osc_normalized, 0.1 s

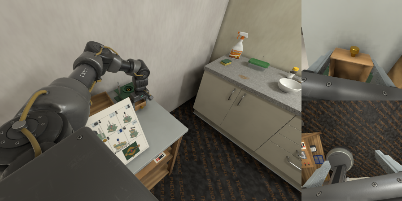R 516 -367 1165, 0 0 -100, 0 -100 0, 110. L 538 538 865, 2 11 -99, -98 20 0, 90. Base. Head 42 44. Camera 111 55 1521, 53 48 -70, 67 -74 0

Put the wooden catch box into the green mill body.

[0.000, 0.000, 0.000, 0.000, 0.000, 0.000, -1.00, 0.015, 0.078, -0.002, 0.000, 0.000, 0.000, -0.45, 0.000, 0.000, 0.000, 0.000, 0.000]
